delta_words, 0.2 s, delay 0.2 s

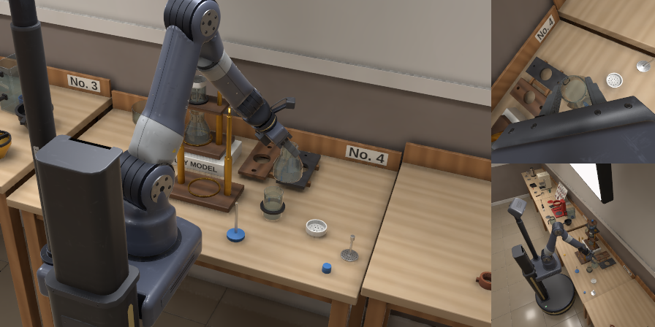R 156 931 1516, 57 77 29, 45 0 -89, 47. Base. Camera 1878, 2 55 84, 100 -4 0

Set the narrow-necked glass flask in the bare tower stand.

R left 109 up 2 near 43 ccw 9 close 6 B500500500
